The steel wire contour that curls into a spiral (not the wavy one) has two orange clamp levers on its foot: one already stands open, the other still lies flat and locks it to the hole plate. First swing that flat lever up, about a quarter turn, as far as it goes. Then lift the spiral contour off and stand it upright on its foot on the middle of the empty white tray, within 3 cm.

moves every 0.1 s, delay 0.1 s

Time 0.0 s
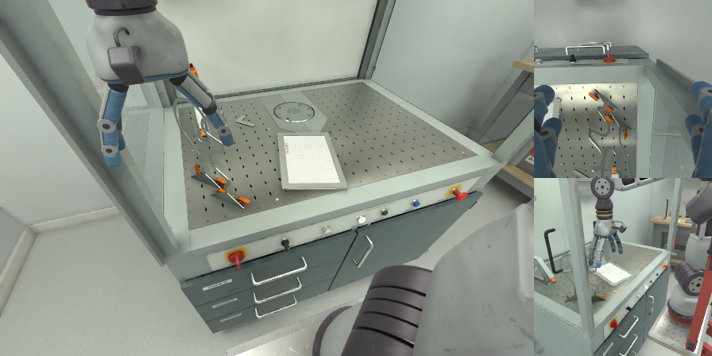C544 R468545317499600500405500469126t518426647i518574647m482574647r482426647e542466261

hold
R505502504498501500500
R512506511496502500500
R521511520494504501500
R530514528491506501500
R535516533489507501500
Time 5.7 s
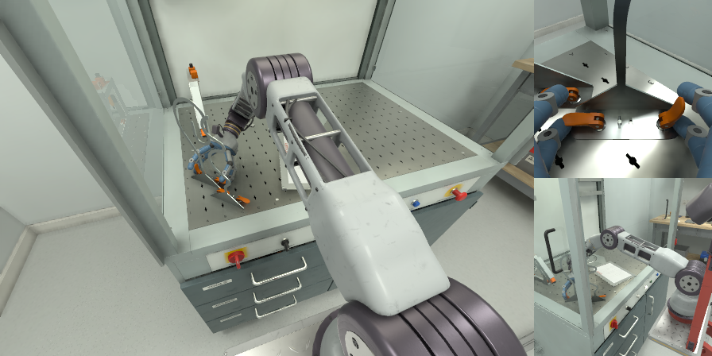C544 R455624383460547421410498544104t518440647i518560646m482559646r482437646e507543357

R497499498495503490500r500510502
R496499499494502489500r500511502
R496500499494502489500i500499501m500500501r500507502
R496500499495502490500t500502500i500498500m500499500r500506500
R497502499496501491500i500496501m500497500r500501500
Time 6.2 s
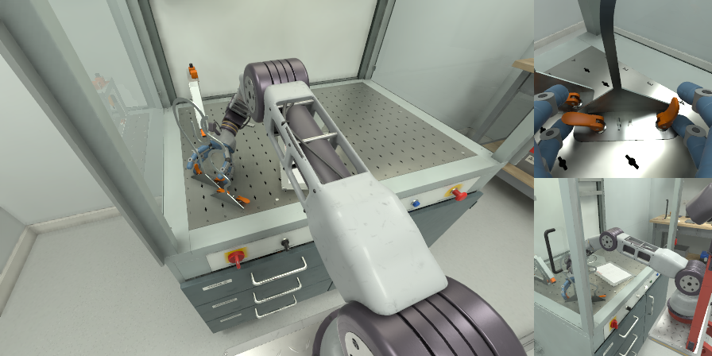C544 R454622383463547419411508545104t518440647i518560646m482558647r482441648e505545357

R497502500496500493500t500507501i500489501m500490501r500507501
R497503500496500494500t500513501i500479501m500480501r500517501
R497503500497500494500t500513501i500480500m500479501r500518501
R497503500497500494500t500513500i500481499m500476500r500520500
R497503500497499494500t500504500i500493500m500485500r500511500
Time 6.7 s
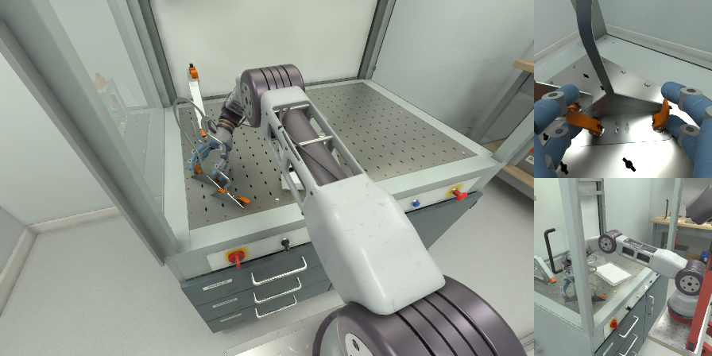C544 R452621384467546418412516545073t518453648i518541648m482549647r482452648e504548358

R497503500497499494500t500491499i500508499m500502499r500495498
R498503500497500495500t500491499i500502499
R498503501497500495500t500497499i500497499m500499500r500497499
R498503501498500495500t500501499i500509499m500504500r500501499
R497504501498500495500t500502500i500507500m500501500r500500499
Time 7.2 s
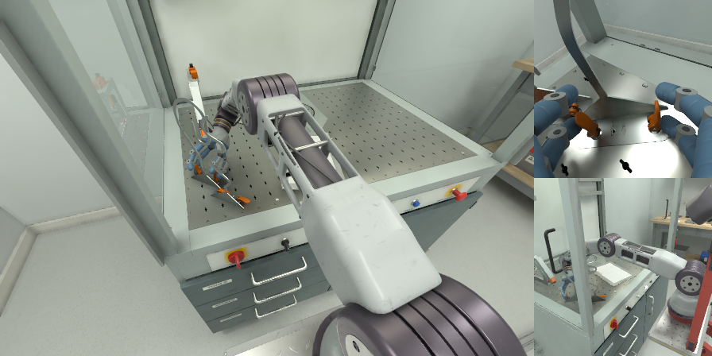C544 R450621384470545416413524544072t518450647i518538646m482544646r482449647e502553358

R498504501t500504500m500501500r500499500
R498504501498500497500t500506500i500488499m500494500r500507500
Rt500511499i500478497m500486499r500517500
Rt500515499i500471495m500477497r500527499
Rt500498500i500511501m500507501r500507500
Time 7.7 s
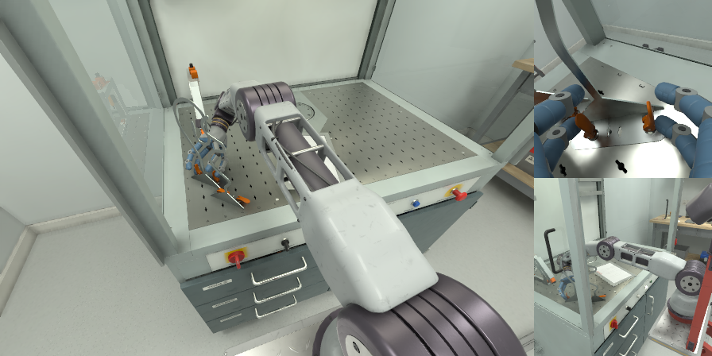C544 R449621385472545415414528543060t518458646i518534646m482539646r482450646e501556358

Rt500494500m500508501r500507500
R500503500500501498500t500493500i500524502m500509501r500507500
Rt500497500i500510500m500509501r500508500
Ri500502500m500510501r500509500
Rt500501500m500510501r500510500
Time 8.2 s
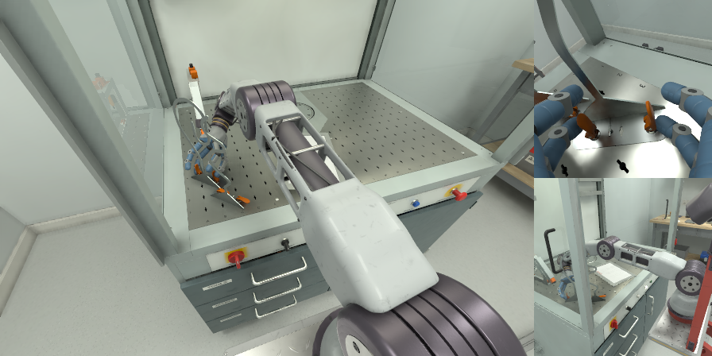C544 R449621385472545415415528543075t518454646i518546647m482541646r482451647e501556358

Rt500500501i500499500m500512501
R500504500t500499501i500501500m500514501r500509500
R501504499500500499500t500499500i500501500r500510499
R502504499500500500500t500497500i500504500m500517500r500506500
R502504498t500500499i500501500m500515500r500507500
R502504498t500497500i500503500m500518499r500503500
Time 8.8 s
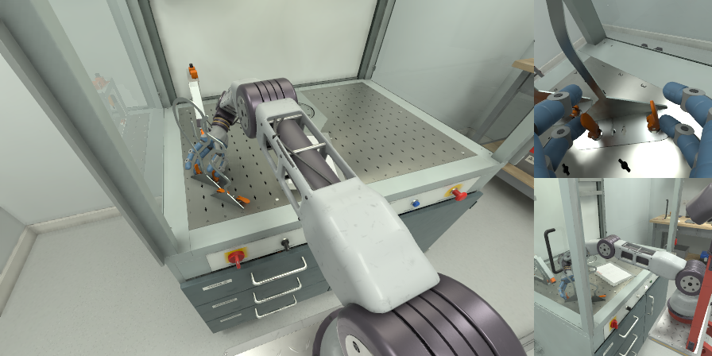C544 R450620385471545416414527544078t518453647i518547647m482545647r482455647e501555358

R502503498t500498500i500499500m500516499r500503500
R502502498t500497500i500503500m500518498r500498500
R502501499499500498500t500497500i500500499m500515498r500498500
R501499500500500498500i500503500m500517497r500493500
R501497501502499499500t500495500i500506500m500519497r500490500
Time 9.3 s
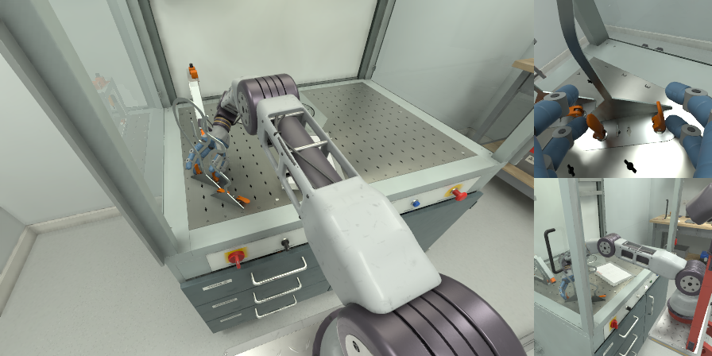C544 R451620384471545415414527544083t518449647i518548646m482553647r482455647e502552358

R503494504504499499500t500495500i500507500m500517497r500490500
R505490509504499498500m500498501
R506487512504501497500m500489502
R507486512504504496500m500487502
R509478515504509494500m500492501
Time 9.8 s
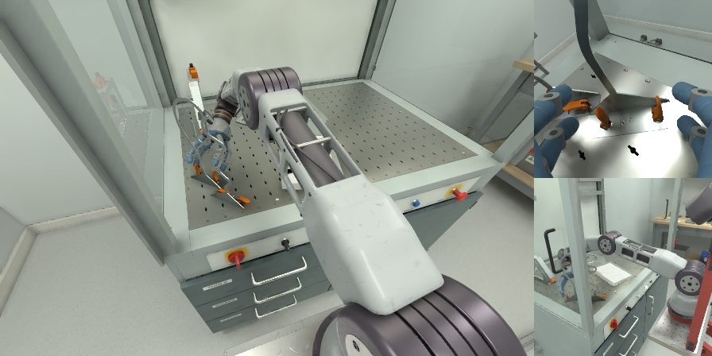C544 R453615388473552419415527546095t518444647i518555646m482562646r482445647e503549357

R512471518505513492500
R512465518506515491500
R510462516507515491500t500499500i500499500m500499500
R506465511507515491500t500502500i500497500m500496500r500503500
R504469506506515491500t500501500i500496500
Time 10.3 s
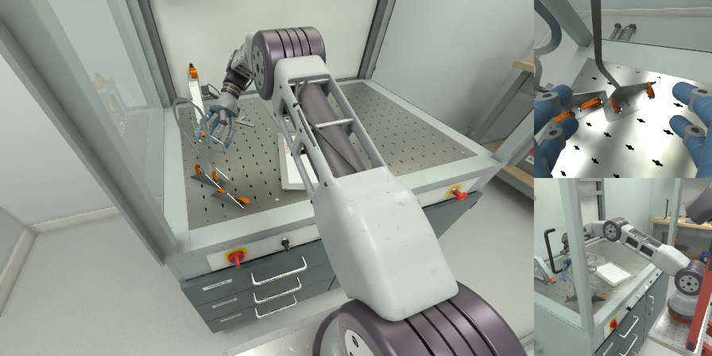C544 R458598397463565433435533568095t518444647i518555646m482556646r482444647e510532354

R502472503506515491500t500505501i500492501m500492501r500508501
R500471501507515491500t500502500i500497500m500497500r500502500
R499469499507515491500t500504500i500495500m500495500r500504500
R498469499506515491500m500496500r500504500
R498468499506515491500t500506500i500495500m500495500r500504500
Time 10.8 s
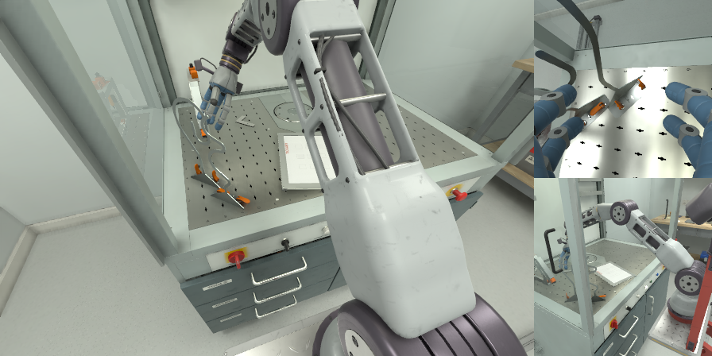C544 R459582399458578453463532587084t518449647i518548647m482549647r482450647e514511343

R498468499506515491500t500504500i500495500m500495500r500504500
R499468498507515491500t500506500i500495500m500495500r500504500
R498469498507515491500t500507500i500495500m500495500r500505500
R498470498506515490500t500509500i500495500m500495500
R497472498506515490500t500508500i500495500m500495500r500505500
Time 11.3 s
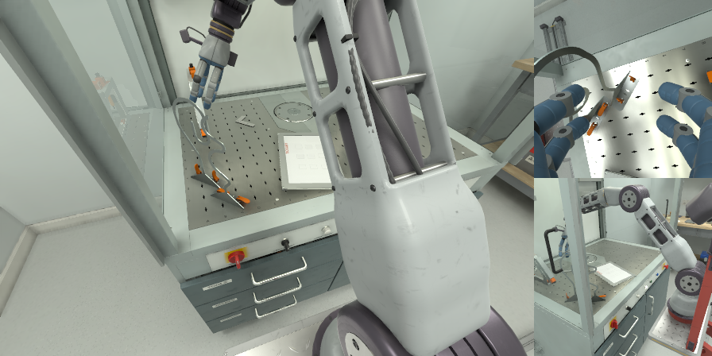C544 R458565399462589475495525597068t518458647i518541647m482542647r482457647e516495329

R496474497507515491500t500504500i500495500m500495500r500505500
R497476496507516491500t500505500i500495500m500495500r500505500
R496478495506515491500t500505500i500495500m500495500r500505500
R495479493506515491500t500505500i500495500m500495500r500505500
R490480484506514492500t500504500i500495500m500495500r500505500
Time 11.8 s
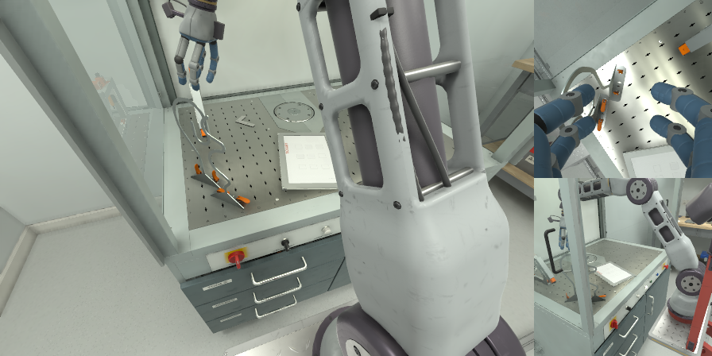C544 R456551397475597497530510595050t518467647i518534647m482534647r482464647e514485315

R484481470505512492500m500496500r500505500
R482487465504509494500t500504500i500496500m500495500r500506500
R484495470503507496500t500502500i500499500m500499500r500502500
R491500481502505497500t500506499i500493499m500493499r500507499
R496501492t500501500i500498500m500498500r500503500
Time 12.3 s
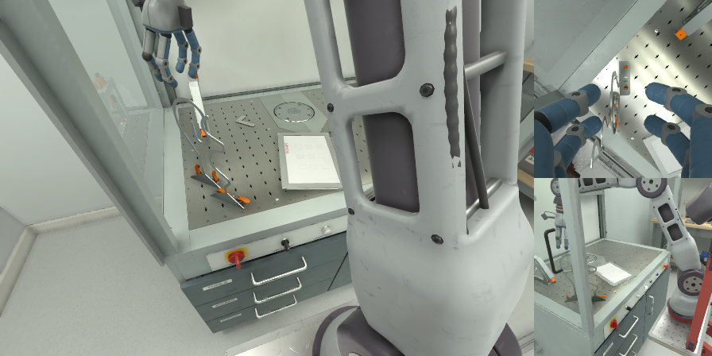C544 R449546383485599507545500589042t518472647i518530647m482530647r482470647e513479302

Rr500502500
Rt500498500
Rt500501500r500501500
R502502498499500498500i500499500m500499500
R504505495497499495500t500501500i500499500
R506510492496499492500t500503500i500496500m500496500r500504500
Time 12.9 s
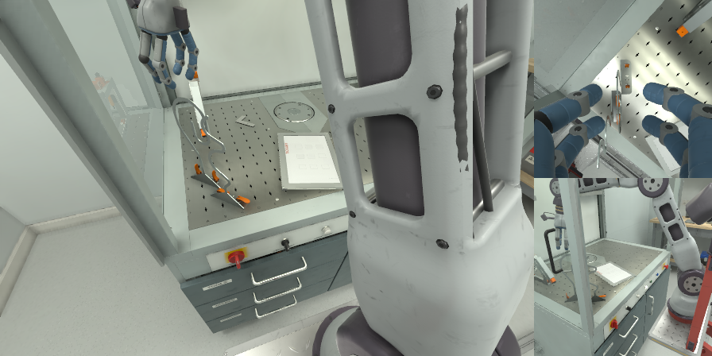C544 R449546382487599507546500589038t518474647i518527647m482527647r482473647e513478301

R508515490495499490500t500503499i500497499m500497499r500504499
R507515491495500492500t500508498i500491497m500490497r500510497
R504514496498500496500t500503500i500498500m500498500r500502500
R502513498t500503501i500497501m500497501r500503501
R500513499t500502501i500499502m500499502r500502502
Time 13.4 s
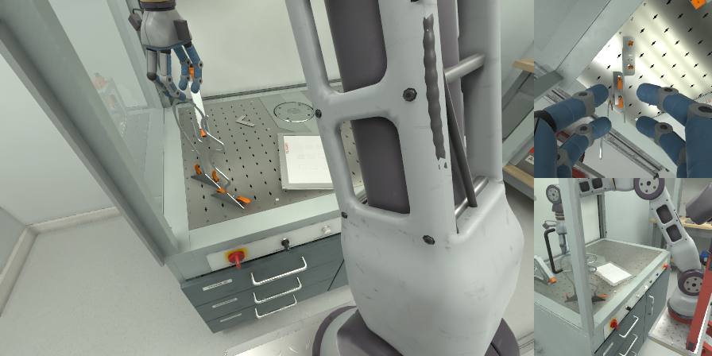C544 R453554378500600500545500589025t518480646i518521645m482521645r482480646e510480303

R500512500i500497501m500496501
R500509500t500504499i500495499m500495499r500506499
R500505500t500510497i500486495m500486495r500514495
Rt500500501i500499500m500499500r500500499
Rt500497501m500503501r500496501
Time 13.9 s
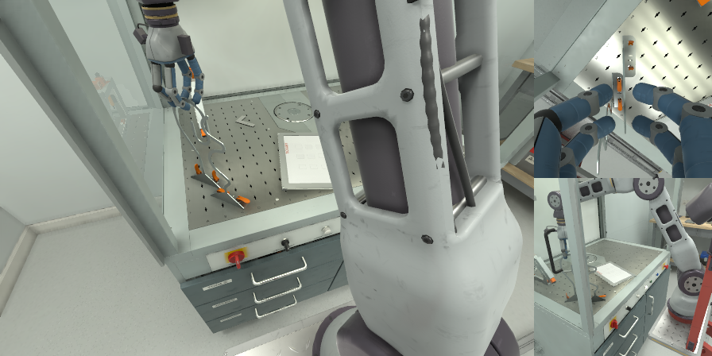C544 R453559377500600500545500589014t518485646i518515645m482515645r482486646e509480303

Rt500498501i500504502m500503502r500497502
Rt500505500i500497501m500497501r500502501
Rt500505500
Rt500504500i500496500m500496500r500504500
Rt500505500i500495500m500495500r500504500
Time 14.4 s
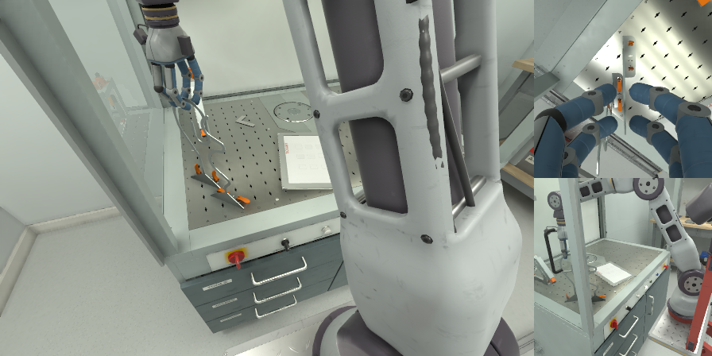C544 R453559377500600500545500589010t518488646i518513647m482513647r482487646e509480303

Ri500495500m500495500r500504500
Rt500505500i500495500m500495500r500505500
Rt500502500i500495500m500495500r500505500
Rt500499500i500499500m500500499r500505500
Rt500505497i500492496m500492496r500506497
Rt500512494i500484491m500483491r500515492
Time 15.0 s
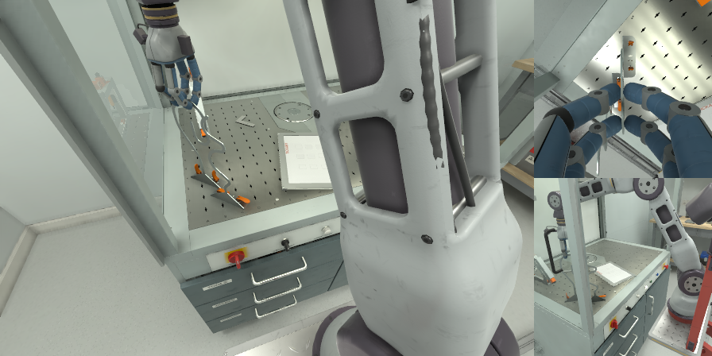C544 R453559378500600500545500589001t518491647i518508647m482509647r482492647e509480303

Rt500518491i500476486m500475486r500523486
hold
Ri500477487
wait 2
R500492500
R500484500
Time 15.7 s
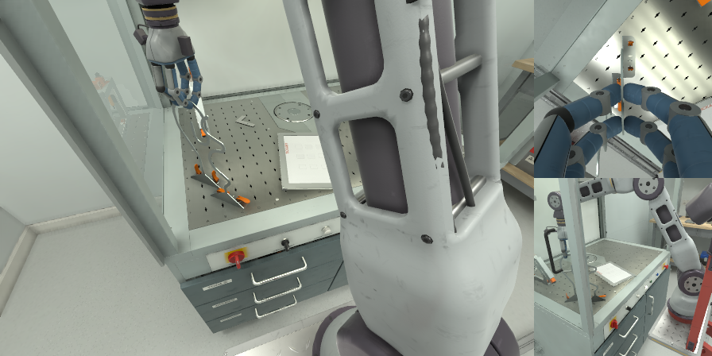C544 R453559378500600500545500589000t518494646i518507646m482507646r482494646e509480303

R501475500
R503469501
R514468504
R526474509
R539485513
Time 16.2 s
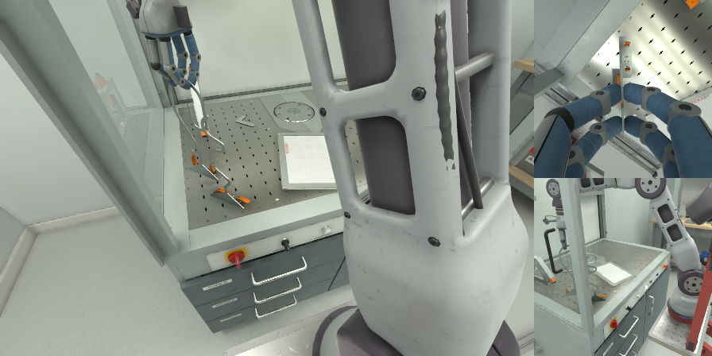C544 R455546378500600500545500589000t518494646i518507646m482507646r482494646e512479302

R546495515
R550498516
R551499516
R551500516
R551500516
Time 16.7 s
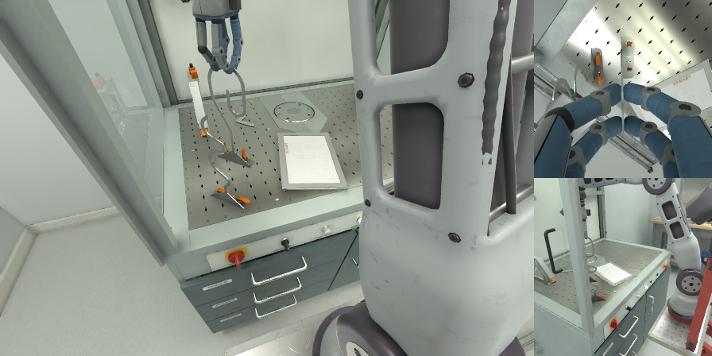C544 R483542387499600500545500589000t518494646i518507646m482507646r482494646e524476301

R551500517
R551500517
R550500516
R550500516
R551500517
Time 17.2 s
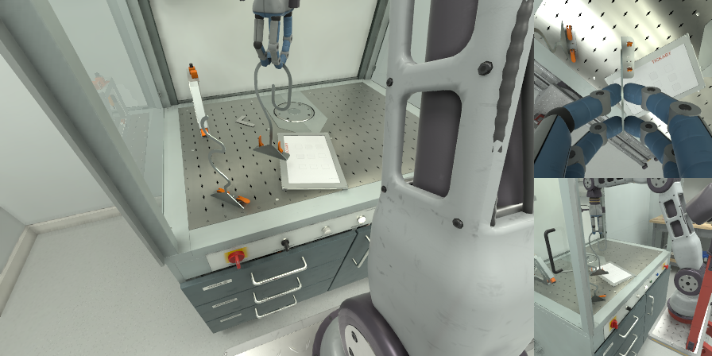C544 R508542395499600500545500589000t518494646i518507646m482507646r482494646e531476303

R551500516
R549503516
R544507514
R530515510
R515519505500500500500
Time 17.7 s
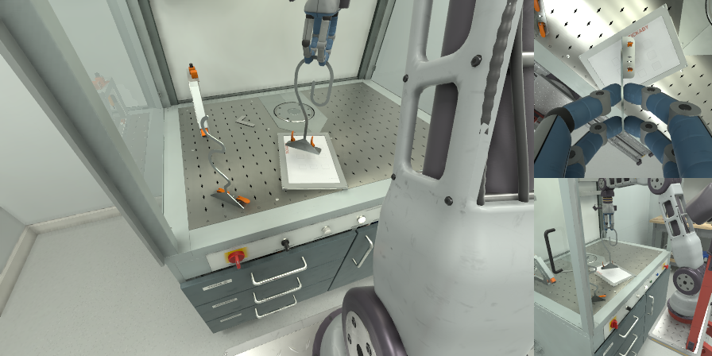C544 R535544404500600500545500589000t518494646i518507646m482507646r482494646e539478309

R505519502
R501514500
R500507499
hold
hold
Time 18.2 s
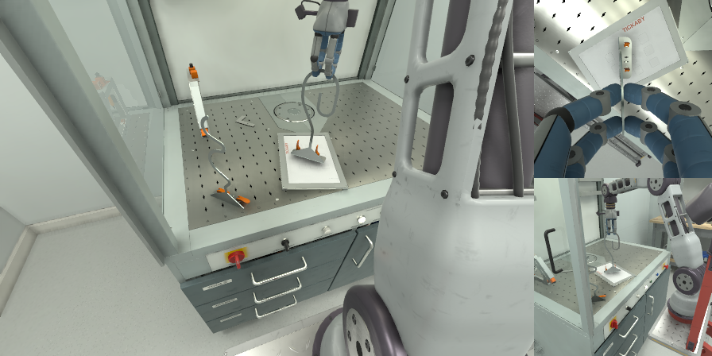C544 R539552405500600500545500589000t518494646i518507646m482507646r482494646e541479311

hold
hold
R500502500
R500504500
R500505500
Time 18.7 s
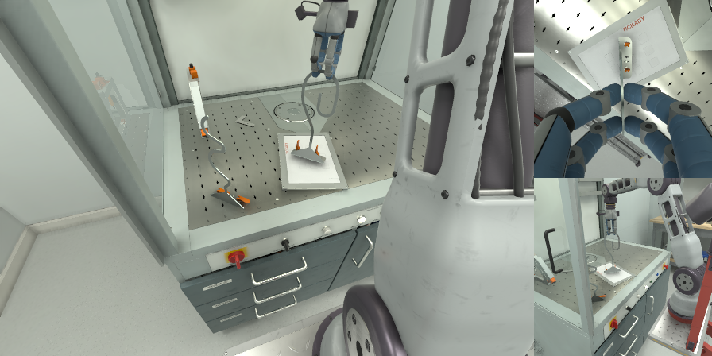C544 R539553405500600500545500589000t518494646i518507646m482507646r482494646e541479311

R500504500
R500505500
R500505500
R499504500
R499502499
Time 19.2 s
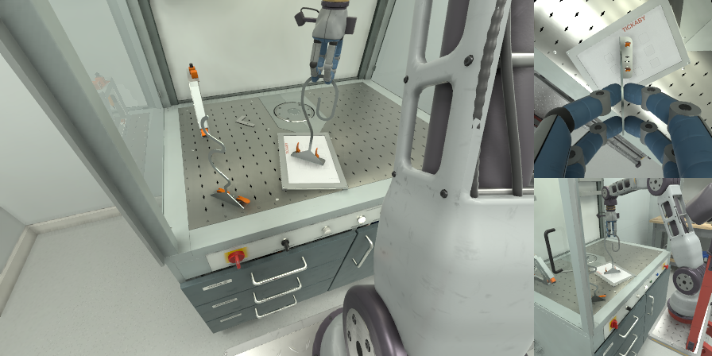C544 R539556405500600500545500589000t518494646i518507646m482507646r482494646e541479312

R499503499
R500500501
hold
hold
Rm500477488r500522487
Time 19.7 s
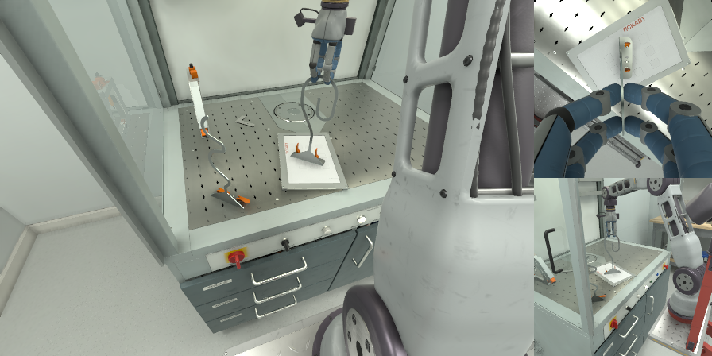C544 R538556405500600500545500589000t518494646i518507646m482507646r482494646e541479312

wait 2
R501501500t500509496i500486494m500487494r500513494
Rt500501500i500499500m500498500r500501500
Rt500499500i500501500m500501500r500499500
hold
Rt500499499i500500499m500501499r500500499
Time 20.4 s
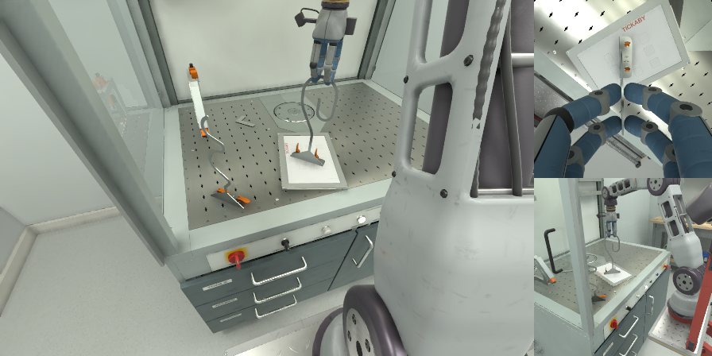C544 R539556405500600500545500589001t518492647i518509647m482508647r482492646e541479312

Ri500501499r500500499
Rt500496500i500504500m500504500r500496500
Rt500493500i500506500m500507500r500493500
Rm500506501r500494501
Rt500497500m500503500
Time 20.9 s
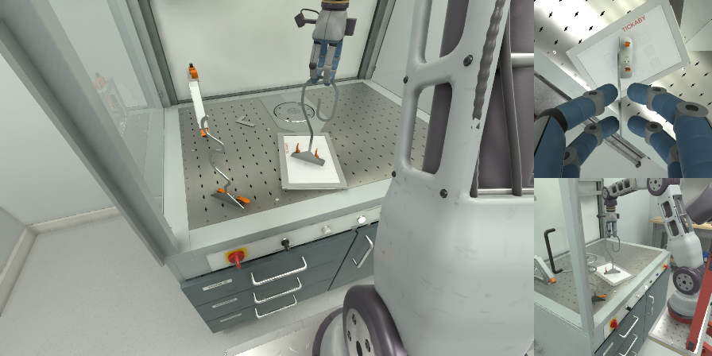C544 R539556405500600500545500589010t518487646i518513646m482513646r482487646e541479312

R500498501t500498500i500503500m500503500r500497500
R500496501m500502500r500498500
R500493500t500496500i500504500m500504500r500496500
R500489500t500495500i500505500m500505500r500495500
R498484501t500497500m500503500r500497500
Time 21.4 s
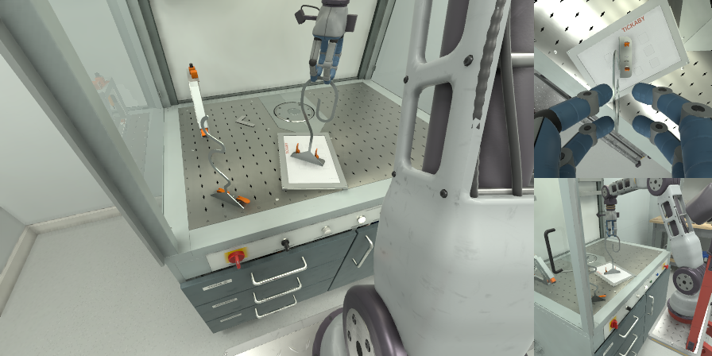C544 R539554406500600500545500589020t518482646i518517646m482518646r482482647e541479312

R495476504t500495500i500506500m500505500r500495500
R492468507t500497500i500503500r500497500
R490463509t500494500i500506500m500506500r500494500
R490464509t500497500i500503500m500503500r500497500
R492471508t500495500i500505500m500505500r500495500
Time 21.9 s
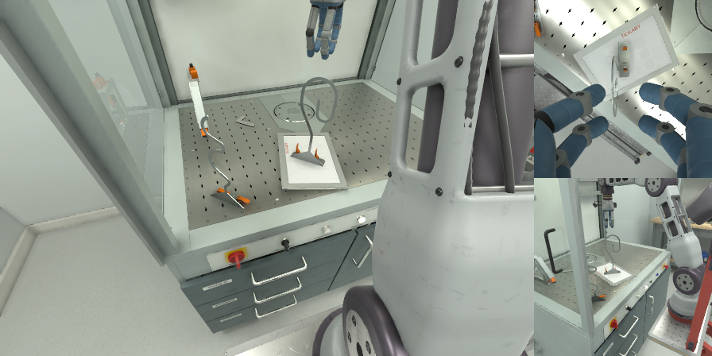C544 R535538409500600500545500589033t518475646i518524646m482524646r482476647e539480314

R495482505t500493500i500507500m500507500r500493500
R498492502t500491500i500510500m500510500r500490500
hold
hold
hold
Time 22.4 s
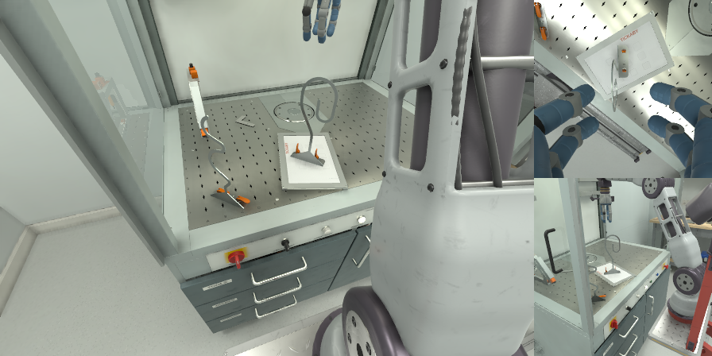C544 R533531410500600500545500589054t518465646i518535646m482535646r482465647e539482317

hold
hold
hold
hold
hold
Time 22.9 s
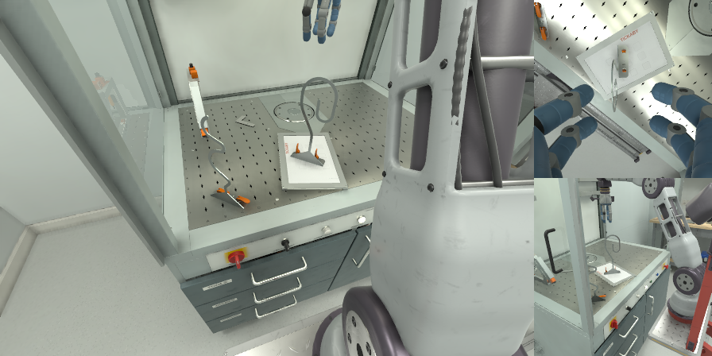C544 R533531410500600500545500589055t518465646i518536646m482535646r482465647e539482317

hold
hold
hold
hold
hold
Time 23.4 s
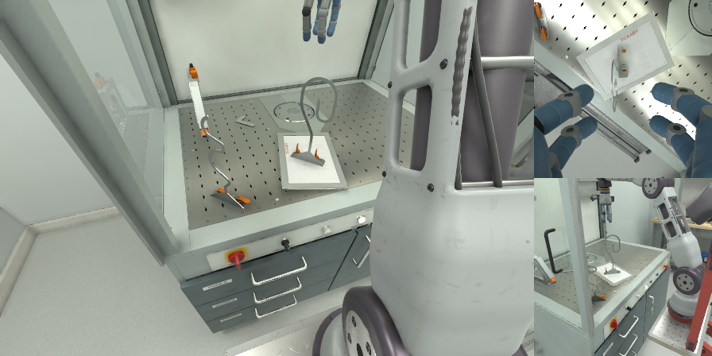C544 R533531410500600500545500589055t518465646i518536646m482535646r482465647e539482317

done
